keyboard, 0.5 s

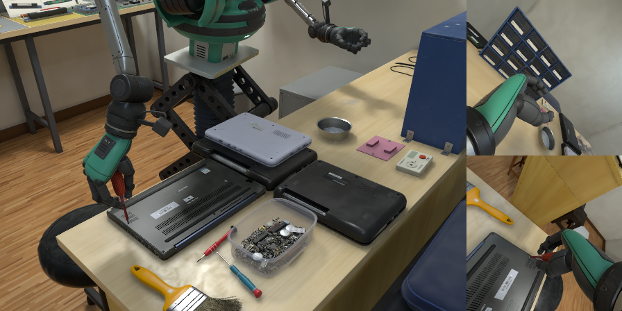R -235 494 674, 8 97 22, -69 21 -69, 10, tips 16 33 124, 25 58 125, 6 56 125, -10 43 56, -22 42 51. L 365 377 1314, -19 2 -98, -98 3 20, 42, tips 15 -18 124, 23 -75 126, 6 -75 125, -10 -40 66, -21 -39 60. Base. Camera 584, -1 51 86, 100 2 0

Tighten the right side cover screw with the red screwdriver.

R> d1 f2 w3 i1 e36 x9
